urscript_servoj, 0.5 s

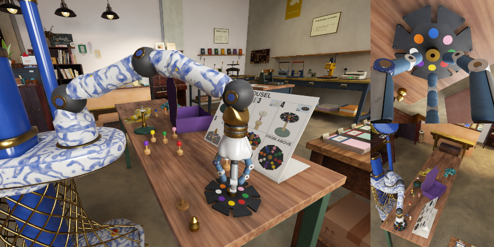R joints 15 65 -43 59 41 70 2, 563 -342 871, 0 1 -100, 56 -83 -1, 38, tips 0 -27 147, 23 14 147, -23 14 146. Torso joints 531. Base. Camera 350 -720 1191, 20 93 -32, 97 -22 -4
servoj([0.2644, 1.1320, -0.7469, 1.0316, 0.7227, 1.2166, 0.0348])
rq_move(186)
set_thumb([0.000, -0.027, 0.147])
set_index([0.023, 0.014, 0.147])
set_middle([-0.023, 0.014, 0.146])
set_torso([0.531])
set_base([0.000, 0.000, 0.0000])

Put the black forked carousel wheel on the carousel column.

servoj([0.2605, 1.1452, -0.7376, 1.0432, 0.7301, 1.1848, 0.0329])
rq_move(188)
set_base([0.000, 0.000, -0.0002])
